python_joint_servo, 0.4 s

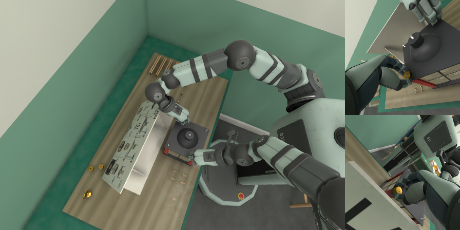R joints 115 6 19 60 -25 -95 -127, 496 -126 192, -7 2 -100, -95 31 7, 15, tips 12 24 104, 20 52 105, 5 52 105, -8 34 55. L joints 144 -5 51 131 51 14 38, 422 35 192, 7 1 -100, -100 -3 -7, 16, tips 13 -23 104, 20 -53 106, 6 -51 106, -8 -34 55. Torso joints 726. Base. Camera 572 147 880, -6 -38 -92, -100 -5 8
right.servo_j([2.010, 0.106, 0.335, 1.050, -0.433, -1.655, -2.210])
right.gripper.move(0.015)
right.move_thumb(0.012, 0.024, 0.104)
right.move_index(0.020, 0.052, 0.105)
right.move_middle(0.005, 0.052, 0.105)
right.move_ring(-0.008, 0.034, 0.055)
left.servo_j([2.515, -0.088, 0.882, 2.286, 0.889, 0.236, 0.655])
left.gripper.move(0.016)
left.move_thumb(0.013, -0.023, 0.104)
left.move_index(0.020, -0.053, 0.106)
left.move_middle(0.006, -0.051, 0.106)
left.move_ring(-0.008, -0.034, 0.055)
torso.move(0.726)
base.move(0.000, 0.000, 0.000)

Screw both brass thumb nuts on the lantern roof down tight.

right.servo_j([2.144, 0.347, 0.407, 1.384, -0.235, -1.193, -1.880])
right.gripper.move(0.000)
right.move_thumb(0.014, 0.038, 0.101)
right.move_index(0.019, 0.046, 0.103)
right.move_middle(0.005, 0.046, 0.102)
right.move_ring(-0.008, 0.034, 0.052)
left.servo_j([2.499, 0.258, 0.610, 2.316, 0.252, 0.324, -0.463])
left.gripper.move(0.000)
left.move_thumb(0.013, -0.039, 0.100)
left.move_index(0.019, -0.043, 0.104)
left.move_middle(0.005, -0.048, 0.103)
left.move_ring(-0.008, -0.034, 0.052)
